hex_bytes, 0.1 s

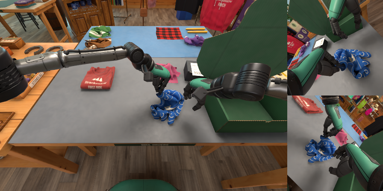R 184 371 281, 0 100 0, -27 0 96, 40, tips 15 19 125, 21 74 125, 4 74 125, -13 75 122, -28 76 109. L 75 398 375, 3 100 1, -95 3 -30, 0, tips 14 -36 126, 25 -47 125, 3 -49 126, -13 -47 122, -27 -49 109. Base. Head 0 43. Camera 498, 0 76 65, 100 0 0

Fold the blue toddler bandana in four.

8008008008008008009578008008008008008008008008008008008008008008007EE82077D7E68077E8FFF800800800800800800800800800800800800800800800800800800800800
